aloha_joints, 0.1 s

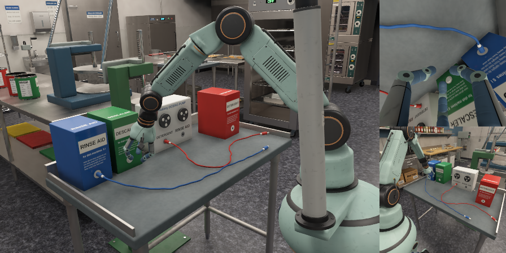R joints -25 31 97 -27 26 31, 554 229 110, 39 2 -92, 89 27 38, 32, tips 0 -24 147, 21 12 147, -21 12 146. Torso joints 279. Base. Camera -312 860 576, 65 -69 -32, -73 -68 -3
[-0.443, 0.537, 1.695, -0.463, 0.455, 0.534, 0.22, 0.000, -0.024, 0.147, 0.021, 0.012, 0.147, -0.021, 0.012, 0.146, 0.279, 0.000, 0.000, 0.000]

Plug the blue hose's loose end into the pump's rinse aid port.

[-0.342, 0.445, 1.824, -0.343, 0.440, 0.474, 0.23, 0.000, -0.024, 0.147, 0.021, 0.012, 0.147, -0.021, 0.013, 0.147, 0.279, 0.000, 0.000, 0.000]
